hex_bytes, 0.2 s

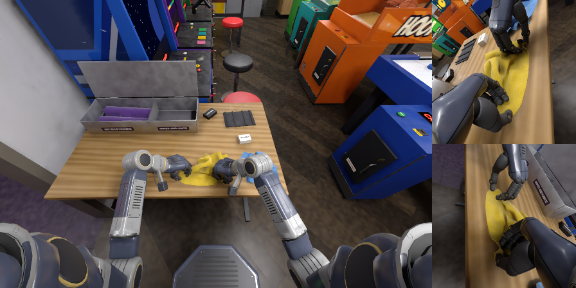R 27 646 313, 0 100 0, -82 0 57, 17, tips 15 32 123, 21 64 124, 4 65 124, -13 64 121, -28 66 109. L -143 646 328, 0 100 0, -81 0 -58, 17, tips 15 -32 123, 21 -64 124, 4 -65 123, -12 -64 122, -28 -66 109. Base. Head 0 52. Camera 660, 0 79 62, 100 0 0

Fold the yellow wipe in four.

7F9818805800800800E098008008008008008008008008008007EF7FF7FF7EE8008027E17FE800800800E06800800800800800800800800800800800800800800800800800800800800
